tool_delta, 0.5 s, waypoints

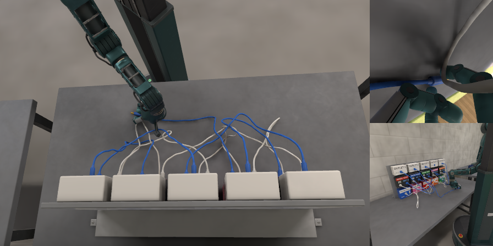R -307 1031 401, -65 74 17, -72 -67 19, 34, tips 0 29 106, 20 12 152, -20 12 152. Base. Camera 1799, -11 94 32, 99 11 0

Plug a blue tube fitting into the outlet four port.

R500500500499500499484t500500500i487492497m513492497 B500500500
